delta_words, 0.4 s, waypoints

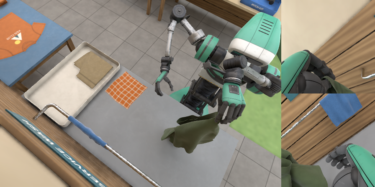R 223 933 434, 43 25 -87, -89 0 -45, 62, tips 15 8 124, 21 85 125, 4 85 125, -13 85 122, -28 88 109. L 327 572 159, -13 75 -65, 23 66 71, 0, tips 13 -48 121, 22 -54 125, 2 -55 125, -12 -48 122, -27 -50 109. Base. Camera 1234, 5 91 41, 100 -6 0

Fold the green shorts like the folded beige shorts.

R up 1 open 1t500500500i500499500m500499500r500500500l500500500 L up 1 away 1 tipaway 0t506472483i497521489m502512494r500499500l500499500 B500500500
